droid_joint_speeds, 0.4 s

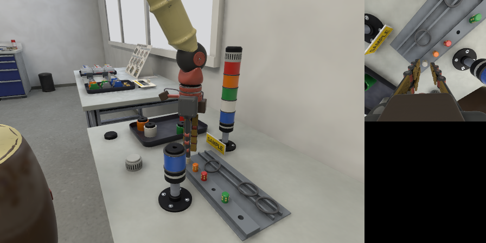R joints 21 25 33 91 1 32 42, 551 -202 73, -1 1 -100, -89 -45 0, 30. Torso joints 208. Camera 93 -549 405, 71 58 -39, 63 -77 1

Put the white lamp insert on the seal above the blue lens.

[-0.01, 0.07, 0.03, -0.04, 0.00, -0.07, 0.00, 0.77, 0.000]
